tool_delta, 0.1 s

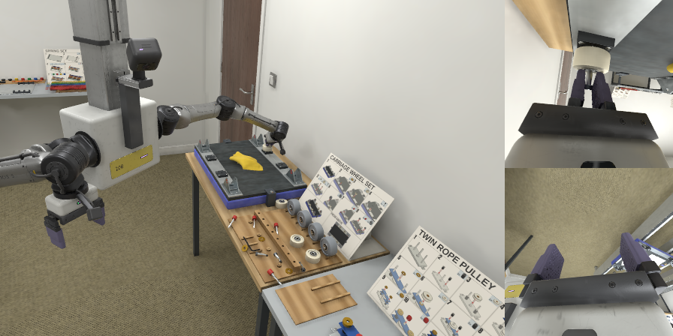R -370 533 662, 0 100 0, -51 0 -86, 94. L 152 798 1865, -27 71 65, -92 1 -39, 15. Base. Camera 932, 3 46 89, 100 -7 0

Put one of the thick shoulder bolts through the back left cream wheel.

R500500500 L500500501500500500512 B500500500
